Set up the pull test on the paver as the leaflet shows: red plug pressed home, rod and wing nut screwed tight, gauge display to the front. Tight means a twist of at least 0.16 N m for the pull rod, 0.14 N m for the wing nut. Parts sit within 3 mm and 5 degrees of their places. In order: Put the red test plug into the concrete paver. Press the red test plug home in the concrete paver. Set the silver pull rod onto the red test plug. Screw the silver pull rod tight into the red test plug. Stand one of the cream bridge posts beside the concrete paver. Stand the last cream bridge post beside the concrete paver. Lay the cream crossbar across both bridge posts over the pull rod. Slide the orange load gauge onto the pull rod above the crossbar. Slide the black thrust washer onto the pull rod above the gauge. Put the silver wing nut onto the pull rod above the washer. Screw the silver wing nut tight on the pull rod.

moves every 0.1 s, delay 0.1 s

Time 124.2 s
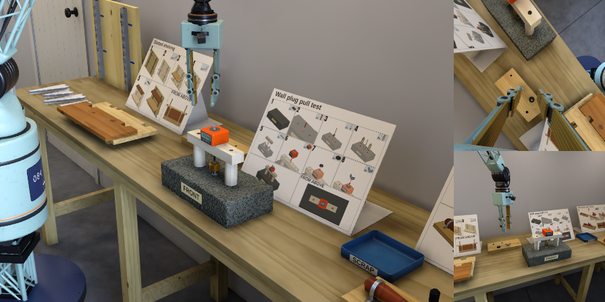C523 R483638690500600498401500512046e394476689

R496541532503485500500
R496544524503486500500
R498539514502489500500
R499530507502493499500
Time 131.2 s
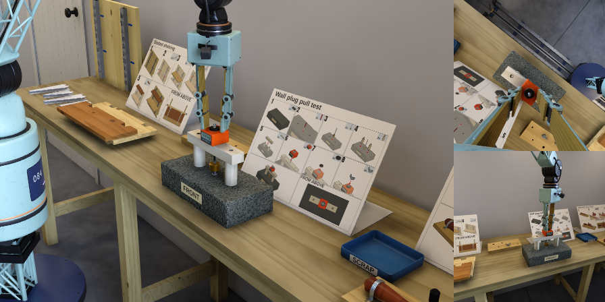C523 R493630615500600500408500539044e400484653

R501480506500498500500
R505480522500493500500
R510490538500487500492
R512502548500485500500
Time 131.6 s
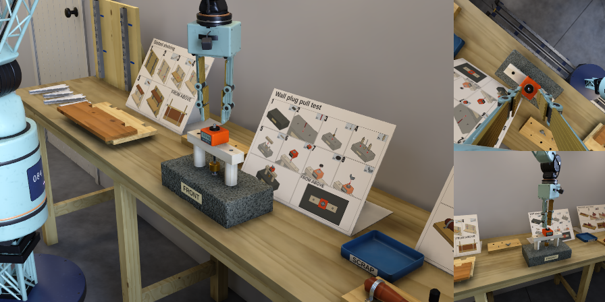C523 R495623622501600500405501532044e398481659

R511509549500484500500
R510514549500483500500
R509515549501483500500
R507516549502483500500
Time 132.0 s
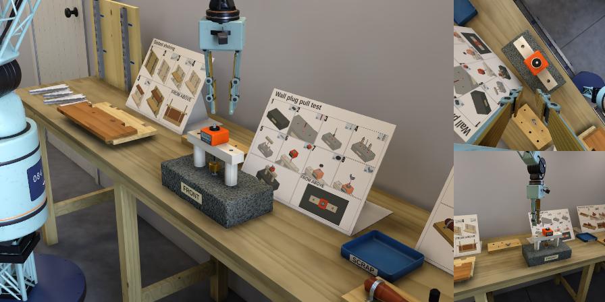C523 R499627640500600498401500511036e401482666

R505517549502482500500
R501518549501481500500
R497518548501480499500
R493519547502479499500
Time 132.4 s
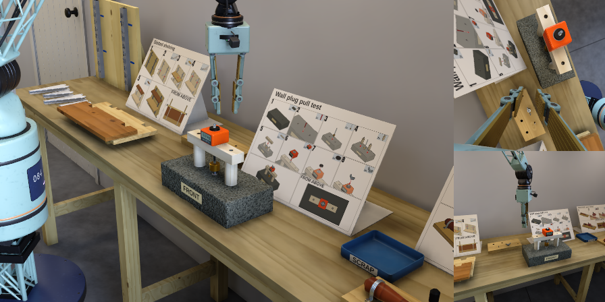C523 R501634661500600498401499484036e405483675

R488521545502479500500
R485524543502479500500
R484529539502480500500
R486536531502483500500
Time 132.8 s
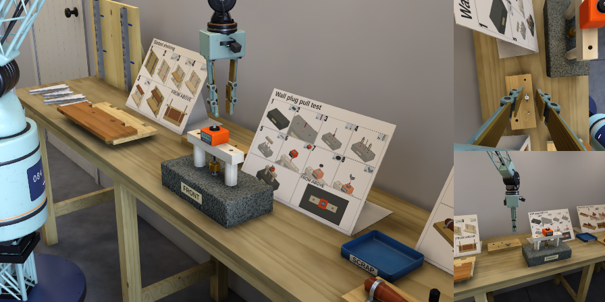C523 R497643681500600499412499453036e406483685

R489541523501487500500
R494536512501493500500
R497526505
R499514501502500500500
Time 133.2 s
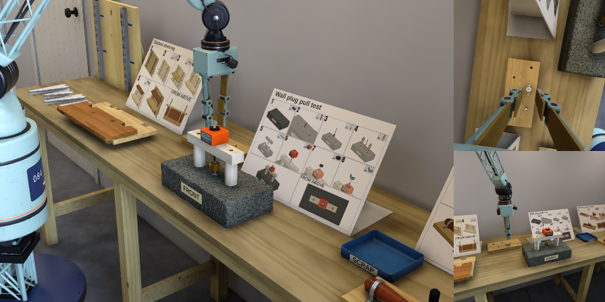C523 R493659692500600498423499437036e412488690

R500505500
hold
hold
R499512501
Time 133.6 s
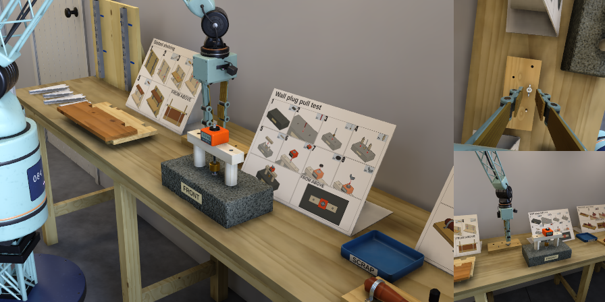C523 R493663692500600500423500437036e415489690

R499523501
R501527500
R500521500
R500515500
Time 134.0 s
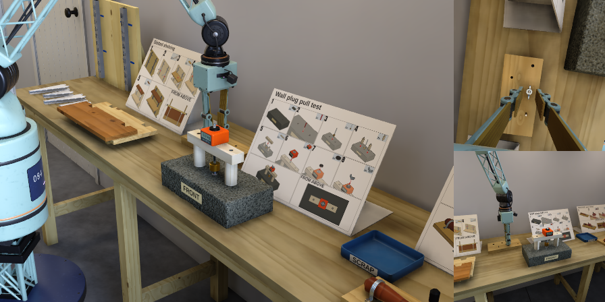C523 R493671692500600500423500437036e420493690

R500511500
R500504500
hold
R500500500500500500490
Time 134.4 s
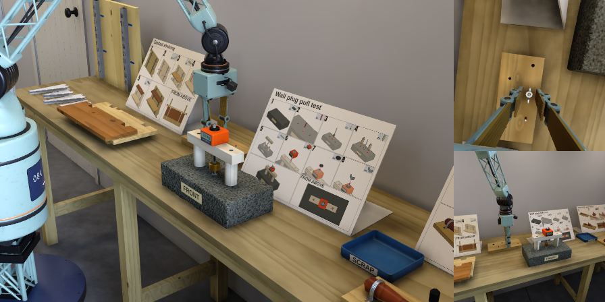C523 R492675692500600500423500437036e422496690

R500501500500500500464
hold
hold
hold
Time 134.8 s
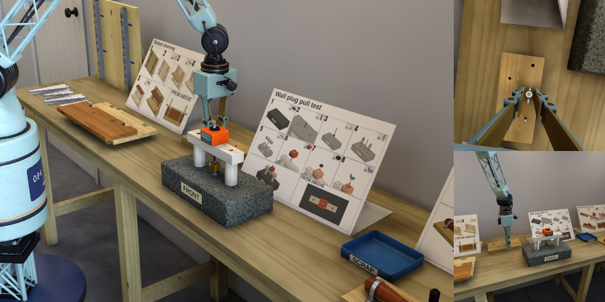C523 R492675692500600500423500437018e422496690

R500500500
hold
hold
R500488500
R500476500500498500500
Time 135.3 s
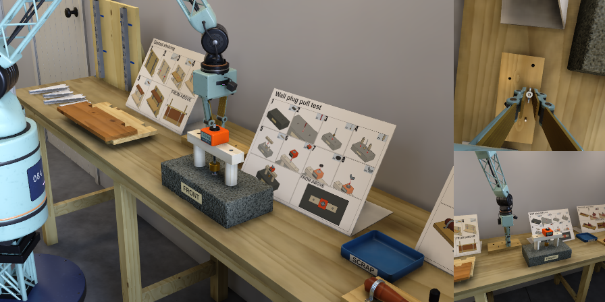C523 R492675692500600500423500437017e422496690

R501466498500486500500
R502467496500473501500
R503467492500466501500
R505470488500464501500
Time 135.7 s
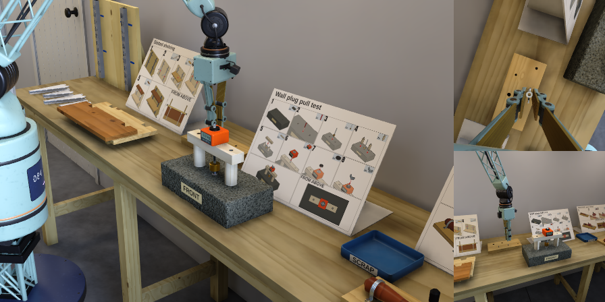C523 R493659690501600500448501414017e413488689

R507473484500464501500
R508476482500465501500
R509478479499466500500
R510480477499466500500
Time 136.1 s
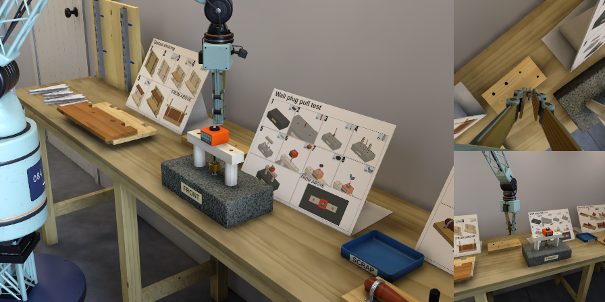C523 R496648683500600501499501400017e408485684

R510482475499466500500
R510484474499466500500
R508483473499466499500
R506484471499467500500
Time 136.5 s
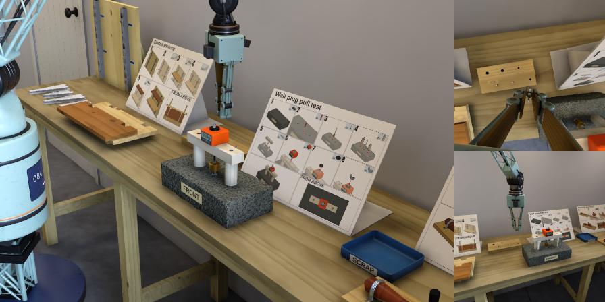C523 R500641673500600501543500410017e407484680

R504483470499467500500
R503484469499467500500
R501483468499467500500
R499484467499468500500
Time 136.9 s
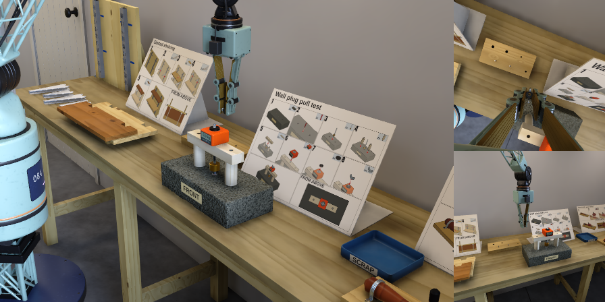C523 R502634660500600501582500442017e405483675

R498484465499468500500
R496484465499468500500
R494484464499468500500
R493484463499468500500
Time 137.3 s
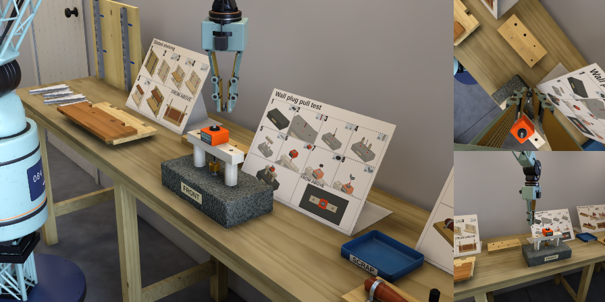C523 R500627645500600501599500487017e402482668

R493485462499468500500
R492487463499468500500
R492489464498468500500
R492491466498468500500
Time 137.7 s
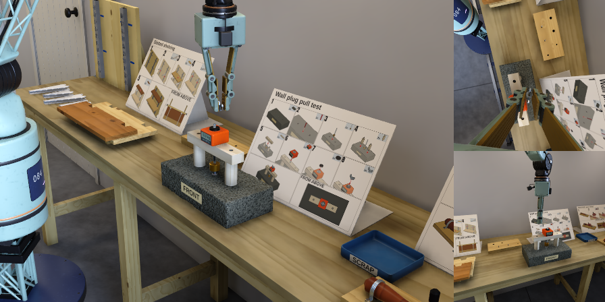C523 R497621629501600501593499536017e398481661

R493496470498468501500
R494503474499468501500
R497512484499474500500
R498517492499482500500
